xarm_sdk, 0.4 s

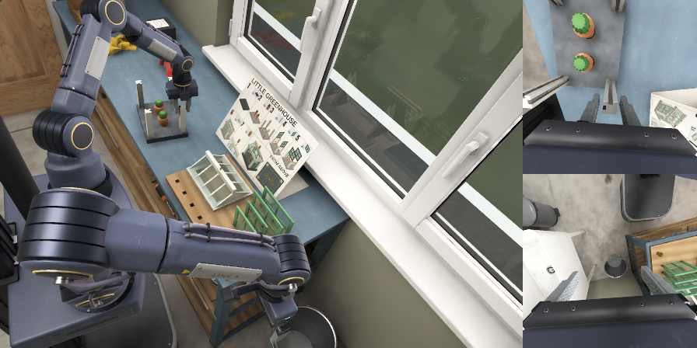R 361 -391 1106, 0 0 -100, 0 100 0, 110. L 454 488 898, -1 0 -100, 100 -4 -1, 36. Base. Camera 141 -576 1845, 38 53 -76, 90 -42 16
right.set_servo_cartesian([361.4, -390.7, 1106.4, -179.9, -0.1, -180.0])
right.set_gripper_position(850)
left.set_servo_cartesian([454.5, 488.0, 898.5, -179.6, -0.2, 87.7])
left.set_gripper_position(275)
base.move(0.0, 0.0, 0.0)

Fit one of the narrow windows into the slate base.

right.set_servo_cartesian([360.9, -390.9, 1106.6, -180.0, -0.1, -180.0])
left.set_servo_cartesian([457.3, 454.9, 957.1, -179.6, -0.2, 88.2])
left.set_gripper_position(167)
base.move(0.0, 0.1, 0.0)
